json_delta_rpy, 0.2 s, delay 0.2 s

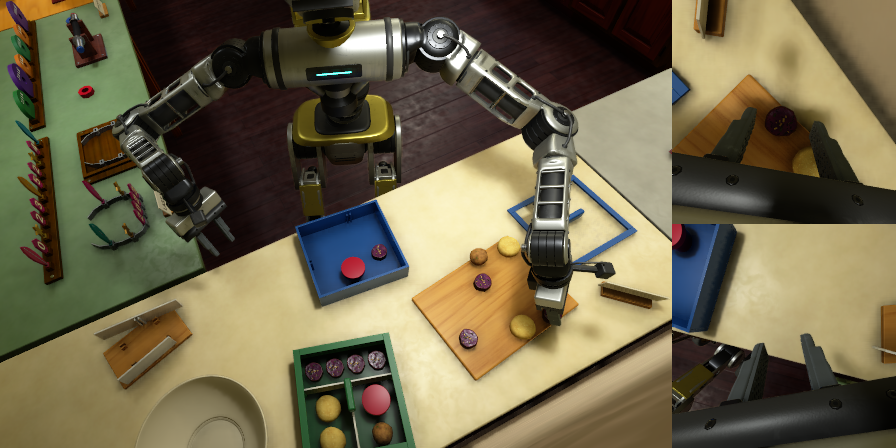R 388 -276 158, 22 26 -94, 77 -64 0, 36. L 538 440 71, 18 35 -92, 90 -45 0, 58. Base. Camera 854 44 940, -54 -7 -84, 1 100 -9

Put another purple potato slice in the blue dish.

{"left": {"position": {"x": 0.0, "y": 0.2, "z": -8.9}}}
